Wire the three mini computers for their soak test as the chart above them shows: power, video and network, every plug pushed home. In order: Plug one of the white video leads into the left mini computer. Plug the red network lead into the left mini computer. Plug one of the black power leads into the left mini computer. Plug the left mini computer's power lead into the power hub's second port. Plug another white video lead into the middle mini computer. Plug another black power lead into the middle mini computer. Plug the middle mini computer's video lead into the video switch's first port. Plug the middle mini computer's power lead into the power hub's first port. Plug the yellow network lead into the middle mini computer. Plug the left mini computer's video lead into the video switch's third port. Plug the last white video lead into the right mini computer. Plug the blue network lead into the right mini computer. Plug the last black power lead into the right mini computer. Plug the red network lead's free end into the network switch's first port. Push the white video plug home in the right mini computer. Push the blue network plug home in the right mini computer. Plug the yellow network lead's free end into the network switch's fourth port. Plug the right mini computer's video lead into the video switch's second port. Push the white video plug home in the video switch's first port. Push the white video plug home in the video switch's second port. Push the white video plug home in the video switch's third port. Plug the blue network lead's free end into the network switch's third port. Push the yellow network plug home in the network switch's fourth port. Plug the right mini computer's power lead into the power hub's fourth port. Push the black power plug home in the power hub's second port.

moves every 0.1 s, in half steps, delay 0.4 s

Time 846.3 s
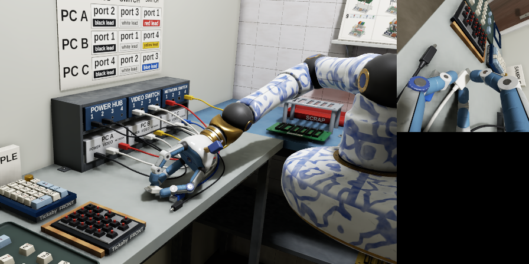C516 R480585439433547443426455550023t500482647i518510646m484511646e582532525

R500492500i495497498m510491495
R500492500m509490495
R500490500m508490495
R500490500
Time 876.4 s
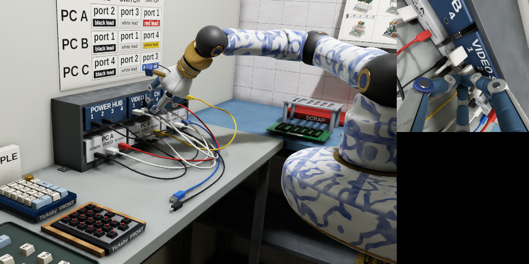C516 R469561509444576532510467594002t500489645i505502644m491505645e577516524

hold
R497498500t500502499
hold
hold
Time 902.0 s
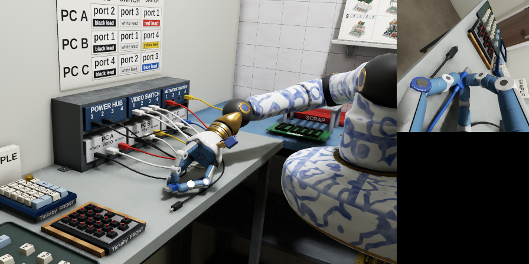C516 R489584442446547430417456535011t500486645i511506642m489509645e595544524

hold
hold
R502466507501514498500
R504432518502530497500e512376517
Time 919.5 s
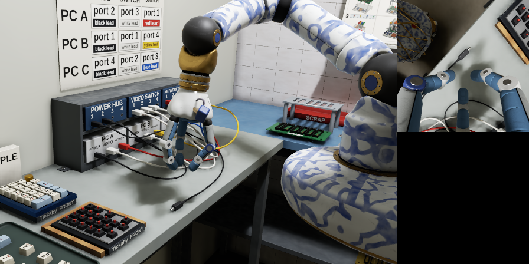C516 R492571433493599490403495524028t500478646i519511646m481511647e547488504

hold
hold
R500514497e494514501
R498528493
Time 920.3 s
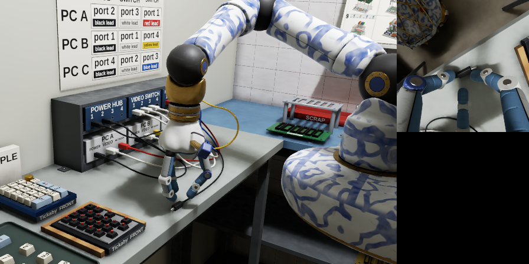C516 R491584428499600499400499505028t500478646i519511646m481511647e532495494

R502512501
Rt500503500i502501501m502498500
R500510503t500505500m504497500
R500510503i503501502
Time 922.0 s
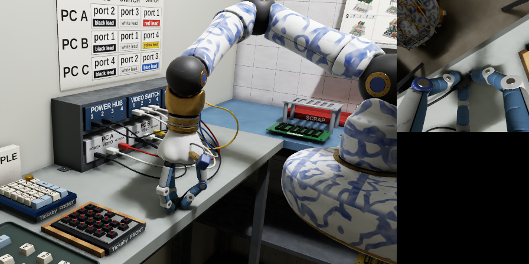C516 R491587427498600498400498505018t500486646i521512644m488507646e531496494

R502496504470500517500e553520565
R505494506462500524500
R504496505461500525500
R504498505461500525500i500500499m503496498e580552570
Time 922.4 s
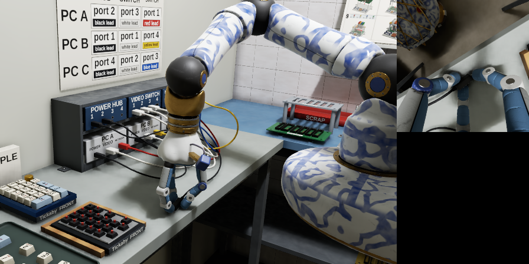C516 R491587427498600498400498505019t500487646i522512646m488507647e531496494

R504500505461500525500
R505500506461500525500
R506500505459500524500e590580553
R506500505460500523500e589588542
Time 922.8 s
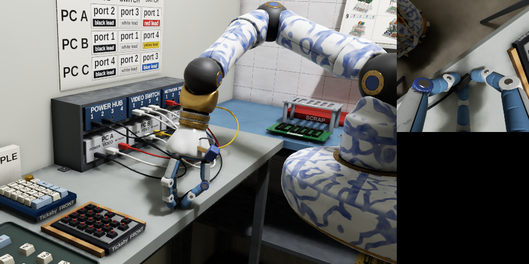C516 R491587428483595475401485507017t500487646i520511646m489508647e544501507

R504502505462500524500
R504502505461500525500
R504502505461500525500
R504504505461500525500e590626493
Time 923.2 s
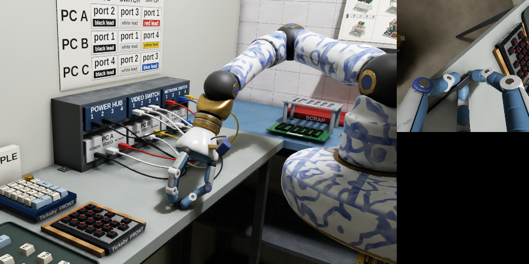C516 R491586428466578448406469514017t500487646i520511645m489507647e566519522

R502506504465500523500
R500502503478500516500e553584480
hold
hold
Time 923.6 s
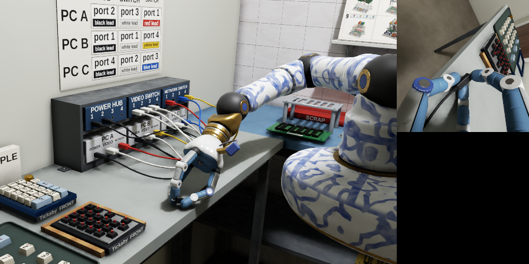C516 R492586429454554429413458524017t500487646i520511645m489507647e584541524

hold
hold
hold
R500498500t500504498i497498499m505494497e498492503
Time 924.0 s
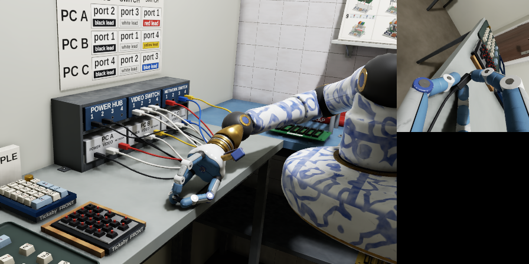C516 R492586429450539423417454530017t500487646i520511645m489507647e591551521

Rt500505498i496498499m506493496e494484505
R500496500i496498499e494482505
R500494500e494482505
R500492500e496486505
R500492500e498490503
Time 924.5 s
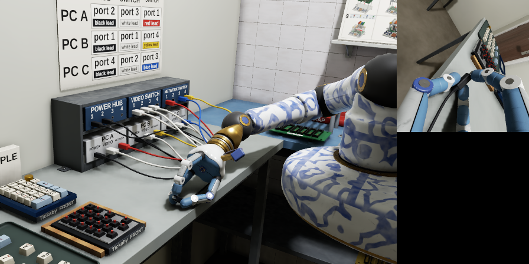C516 R492586429450540423417454530016t500487646i519511645m489507647e590550522

R500490500t500507497i498499499m507493495e499494502
R500490500t500508497i496498499m508492495e499492502
Rt500508496i496497498m509491494
hold
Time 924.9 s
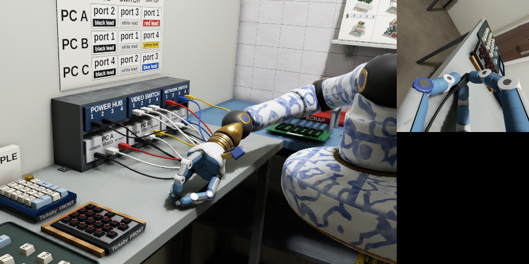C516 R492585429450540423417454530014t500487646i516509644m489507646e589547523

hold
R499482502503508500500
R500464503504516498500e481396518
R500456503507520498500e475374514
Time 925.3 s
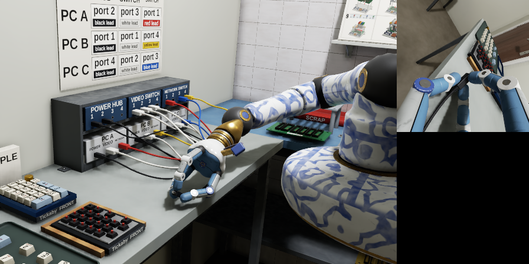C516 R492583429450540423417454530013t500487647i515509644m490507646e589545523

R495444506508522496500e502452504
R478426523512534494500e521528498
R458422549514546491500t500509496i496498498m509490494e510544497
R447430560514552491500i494497498m510489493e480510497
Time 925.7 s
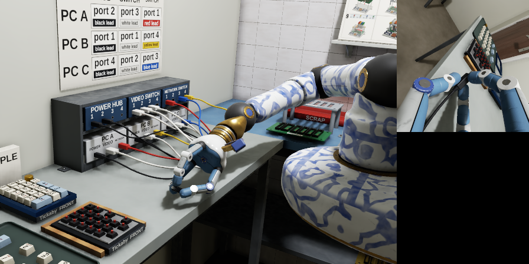C516 R491580430446541426418454534013t500487646i515509644m490507646e587535525

R453444562514550488500t500511495i493496497m512488492e464486498
R465454563514550488500t500512494i493495496m512488491e460470497
R476466565512550487500
R486478565512550484500
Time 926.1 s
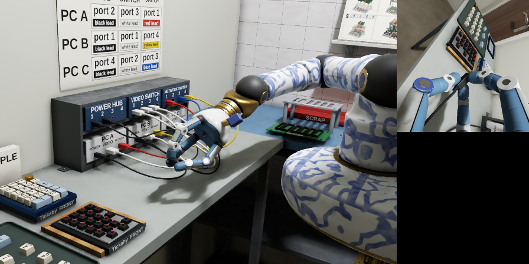C516 R485565437432551448427454550012t500487646i515509644m490507646e586531526

R489486567510550483500
R490492570509550482500
R481500571506550482500
R469506574504550481500
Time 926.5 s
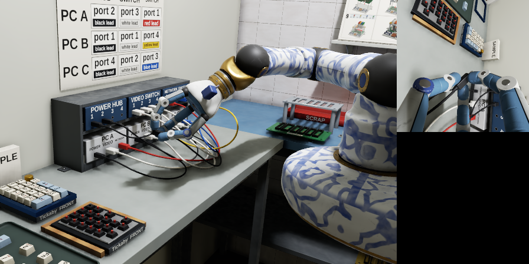C516 R479556451424561479444454569012t500487646i515508644m490506646e579523525

R458512576503550480500
R452516574501548478500
R451518568501548478500e429482471
R450520560498548479500e425488466
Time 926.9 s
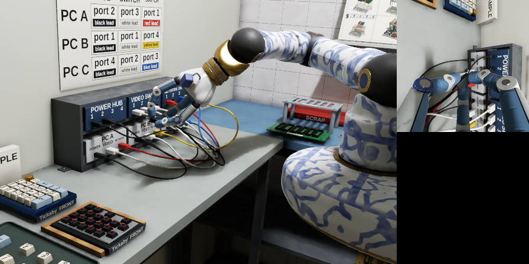C516 R476555464428569504462456582012t500487646i515508644m490506646e573516524

R453518549498542483500m511487492e431498468
R455516539497532488500
R471512526499520492500
R489508512
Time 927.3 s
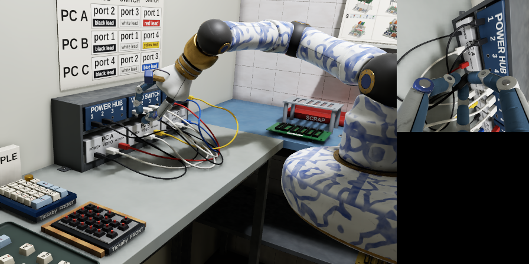C516 R466558481447580529489460591012t500487646i515508644m490506646e557510517

R498504503
R500502500t500508496i498498499m507490495
hold
Rt500509496
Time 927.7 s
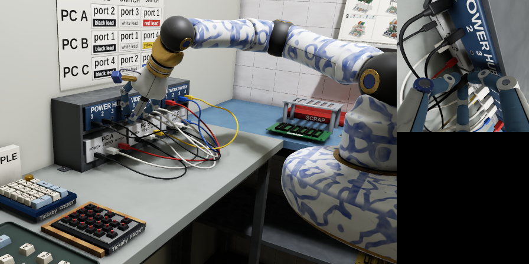C516 R459561488460584537505462592012t500487646i515508644m490506646e549510513

hold
R500500503502498501500
R500500507502496504500
R500500507
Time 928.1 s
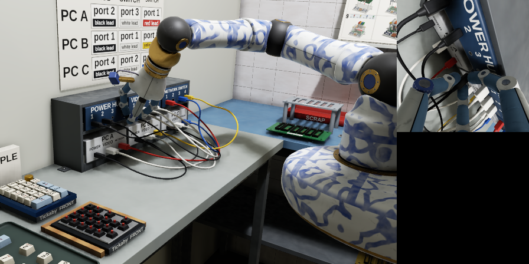C516 R458561489460584537505462592012t500487646i515508644m489506646e549510513

R500500507500498503500
R498500506
R498498503502500501500
hold
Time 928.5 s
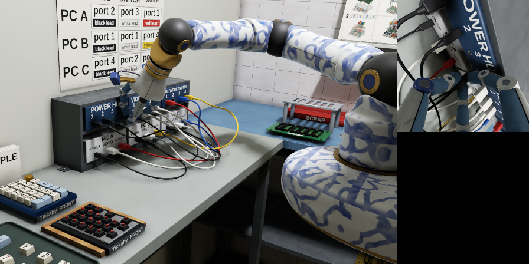C516 R458561489458583537504461592012t500487647i515508644m489506646e550510514

hold
R500500500
hold
R500500500500500503500t500510495i499498499
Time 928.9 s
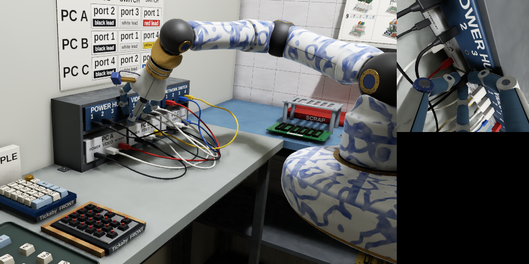C516 R458561490457582538504460592012t500487647i515508644m489506646e551510514

R500502500504500508500
R502504501506500512500
R503504500506500512500
R503502500504500508500
hold
R500500500
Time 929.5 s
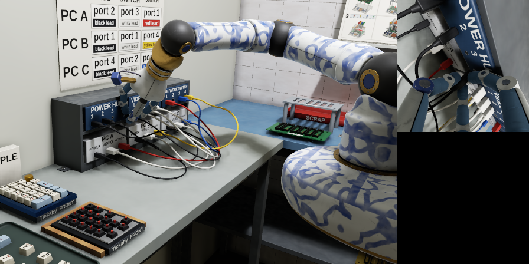C516 R458561490455580538505459591013t500487647i515508644m489506646e551510515

hold
hold
R496500502502502501500
R492500504
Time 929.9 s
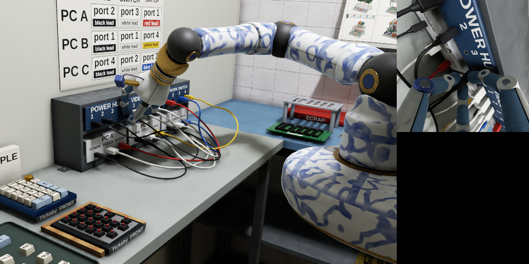C516 R458562490450576541507457590013t500487647i515508644m489506646e553511515

R492500504
R494500505m509489493
Rt500512494i498497498m511488492
Ri497497498m512488491
Rt499513493i496496498m513488491
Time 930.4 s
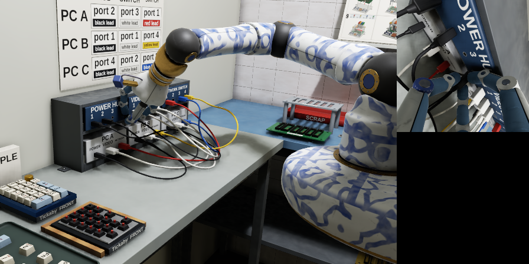C516 R457562491450576542508456589012t500487647i515508644m489506647e552511515

hold
hold
R494500505
R491500508
hold
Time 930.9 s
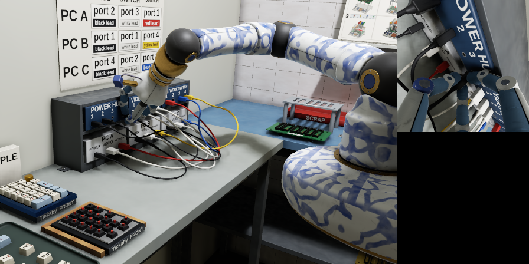C516 R457562491450576542508456589012t500487646i514508644m489506646e552511515

R492502507
hold
hold
R491502508
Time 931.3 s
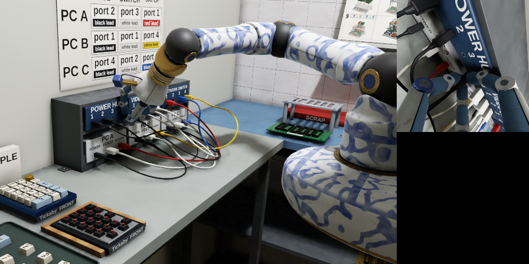C516 R457561491449575542508456589011t500487647i513507644m488505646e552511515

R490502510t499513494i498498498
R487502510
R486502512
Ri495498496m516494491
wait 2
R494504508i500501500m514489491e496510499
R499502504i504503502m511486491
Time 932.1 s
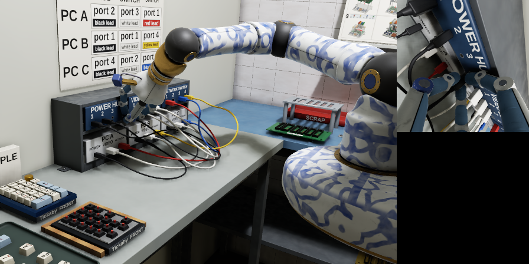C516 R456561491449575542508456589010t500486647i511506643m487504646e552511515

R498500503
R496498505i502503502m510485492
hold
R495496506i503504502m510484491
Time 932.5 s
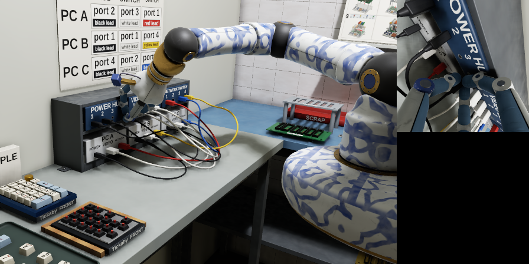C516 R456561492449575542508456589005t500488646i507503640m492508646e552511515

R494498505
R494498505
Rt500512493i505506502m510484490
hold
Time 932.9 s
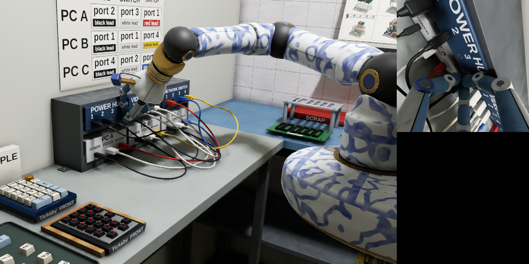C516 R456561492450576542508456589005t500488647i507503641m491507646e552511515

R495500506i505507503m510483491
hold
hold
R498500503
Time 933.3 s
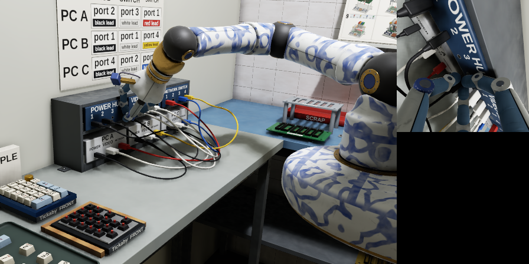C516 R456561492450576542508456589005t500487647i506503640m490506646e552511515

R502500501t500513493i506507504m510484490
R506500499
R507498498
hold
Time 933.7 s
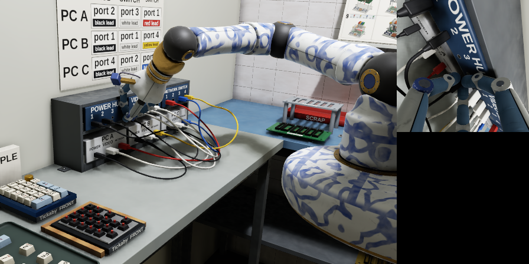C516 R456561492450576542508456589005t500487646i506503640m490506646e552511515

R502500501t500514493i502501500m509484491
Rt500510495i505502502m506489495
Rt500511494i504501501m506488494
R504498498500498500500t500510495i505502502m506489495
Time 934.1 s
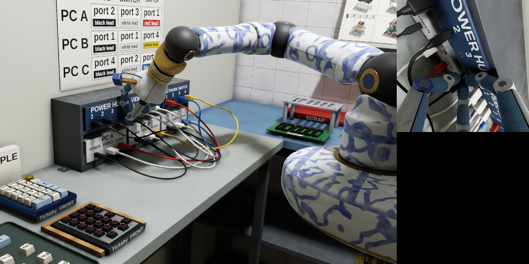C516 R457560491450576542508456589009t500487647i510508643m491506646e552511515

R520490487498486499500t500511495i504501501m507488494
R539480472496470499500t500509495i504501501m505490495
R556478452494456498500t500507496i500499499m504492496e568500529
R565482437494448498500t500508496i498499499m505491496e574508528
R566492422492444497500t500511495i497498498m507490495e568512523
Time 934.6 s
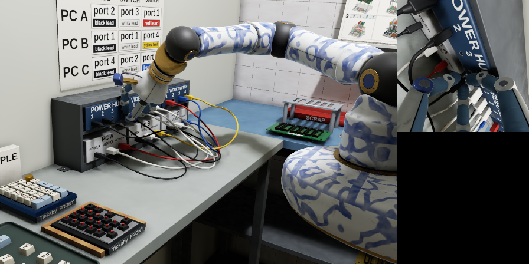C516 R457561491450576542508456589010t500487646i512508644m490506646e553511515

R563502413494442495500i496498498m508489494e553520520
R559514409492442494500t500512494i496498498m509488493
R553524407493442492500t500510495m509487493
R550534407493442492500i499499499
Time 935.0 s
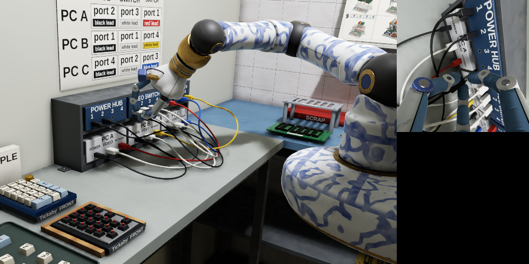C516 R469557480440577521478459589012t500487646i514508644m489507646e568511522

R544544408495440494500m508487493e503536502
R537552418496440492500e493548502
R530558427496442492500
R523564440496442492500
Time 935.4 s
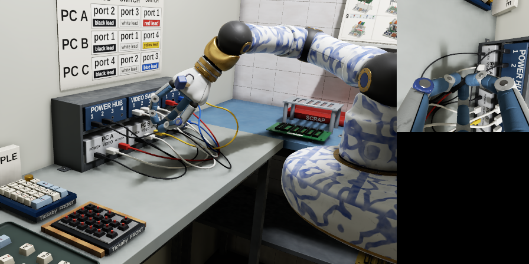C516 R481560460440580493443464574008t500488646i510506642m490507646e574515524

R517568455498446493500
R509558474498454493500e485540494
R505548486499464494500e486532495
R502534497501480496500e491522496
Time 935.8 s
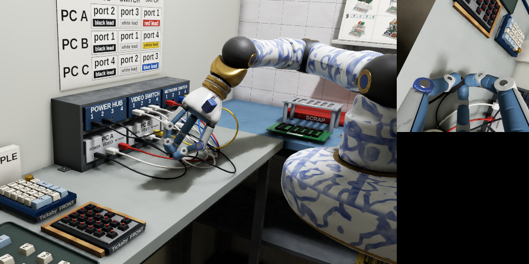C516 R487570445450582472419468549008t500488646i510506641m490507646e572522524

R500524500t501508496i502501501m506488494e494512498
R500514500t501505498i506503503m503492497
R500512500t501504498i507504503m503494497
Rt501506498m503494498
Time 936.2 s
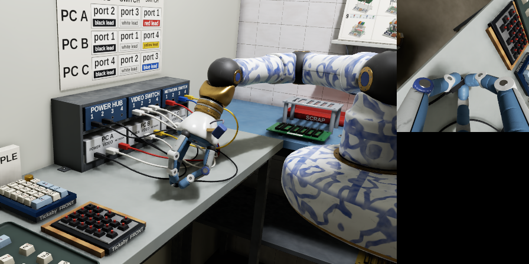C516 R490583438467584456405472518008t500488646i510506641m490507646e568531522

Ri502502501
hold
hold
Rt500504498m503495498
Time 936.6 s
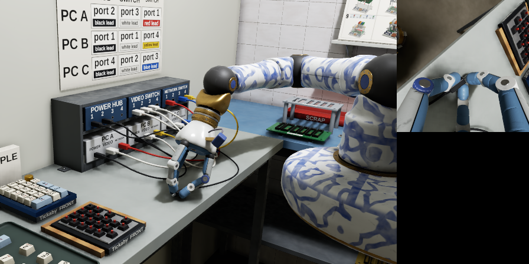C516 R490586438468584456405473517012t500487647i514508643m489507646e568532522

Rt500501499m501498499
Rt500499500i501500500m499500500
Rt500499500m499501500
Rt500498500i502501500m498501500
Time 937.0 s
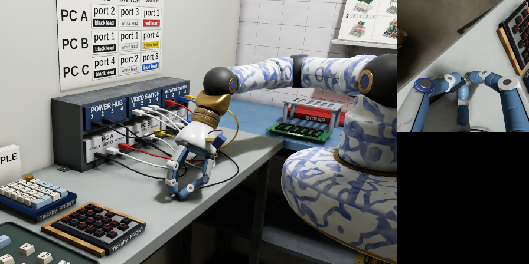C516 R490586438468584456405473517014t500488647i517510644m488507647e568532522

Rt500498500i503502500m498501500
Rt500496500i503502500m497502500
Rt500496500m497502500
Rt500495499i501501501m496502499
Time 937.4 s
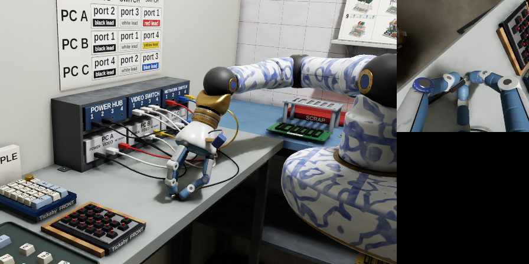C516 R490586438468584456405473517017t500486647i517510644m487508647e568532522

Rt500497500i501500502
R500500500498500503500t500498500i500500502
R504498501487500510500i498499501m499500500
R506494502477500518500i497498500
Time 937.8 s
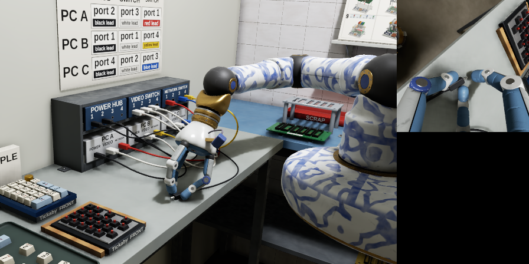C516 R490586438468584456405473517024t500482647i520512644m484510647e568532522

R508496506470500520500
R507502510470500520500i499499500e581560499
R507504510470500523500e576546495
R507504510472500521500e568534493
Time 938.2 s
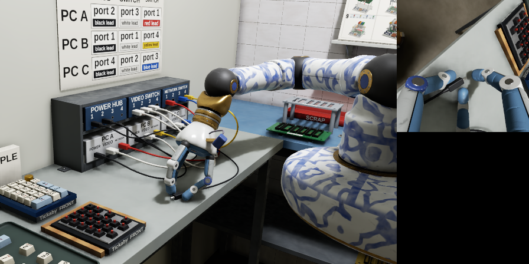C516 R490586438464580451407470518027t500479647i520512646m482511646e575537523

R504504508482500514500e542524494
hold
hold
hold
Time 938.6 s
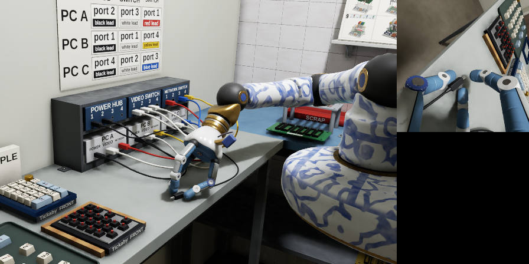C516 R491586439455564438411462525026t500479647i518510646m482511647e587545523

R503502500500514500500e505472506
R507506500500526500500e512452511
R511506498500530500500
R510504500498528499500
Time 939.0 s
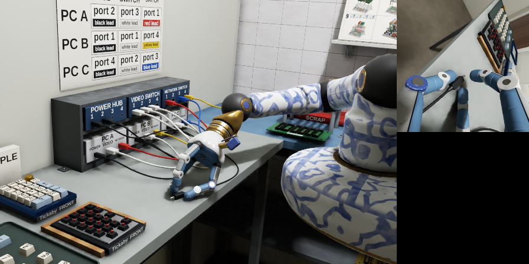C516 R492586440451556433414458528026t500479647i518510646m482511647e593548523

R506502499498520499500m500499500e520534490
Rt500497501
hold
Rt500501501i498499500m501498500
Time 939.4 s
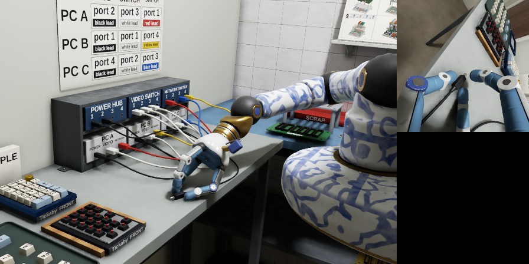C516 R493587440442556441418458540025t500481646i518510646m482511646e595543524

Rt500503500i496498500m503497500
Rt500504500
Rt500504500i496498500m503497500
Rt500504500i496498500m504497500
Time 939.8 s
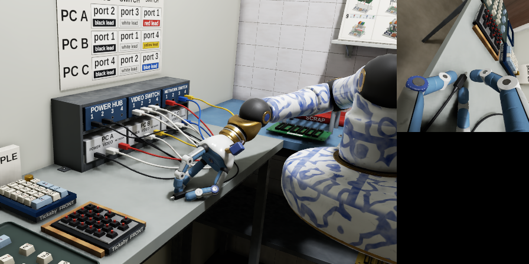C516 R493587440437556446422459547024t500481646i518510646m483511646e598547523

Rt500504500
Rt500502500i496498500m502499500
Rt500499500i496498500m499500500
Ri496498500
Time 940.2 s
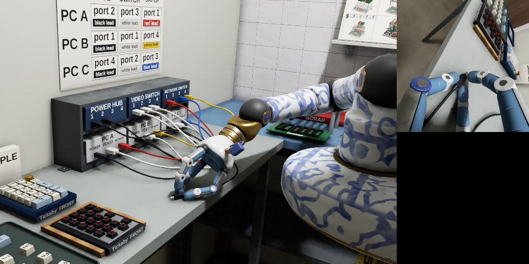C516 R493587440437556446422459547015t500486646i514508646m487508646e598547523

Ri496498500
Ri496498500
Ri496498500
Ri496497500
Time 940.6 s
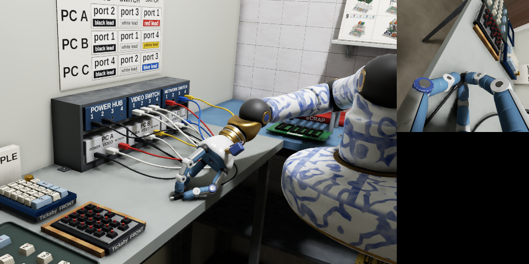C516 R493587440437556446422459547012t500486647i510506646m487508647e598547523

Rt500504499i497498498m505497498
Ri497498498
Ri498499498m506496498
Rt500503499
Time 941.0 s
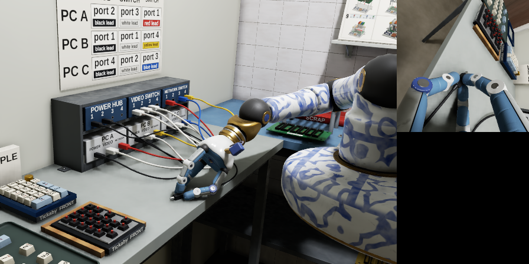C516 R493587440437556446422459547009t500486647i506503647m486508647e598547523

Rm504496498
Rt500504498
Rt500505498i498499499m505495497
Rt500509496i493496495m509493494e498490503
